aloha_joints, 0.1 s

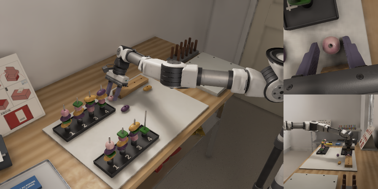R joints -24 89 104 59 -73 -88 64, 913 35 856, 9 42 -90, 98 -21 0, 43. Torso joints 669. Base. Camera 304 924 1643, 36 -73 -58, -88 -47 5
[-0.411, 1.550, 1.819, 1.025, -1.278, -1.532, 1.124, 0.39, 0.669, 0.000, 0.000, 0.000]

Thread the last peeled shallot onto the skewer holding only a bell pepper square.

[-0.408, 1.540, 1.821, 1.017, -1.272, -1.526, 1.124, 0.36, 0.669, 0.000, 0.000, 0.000]
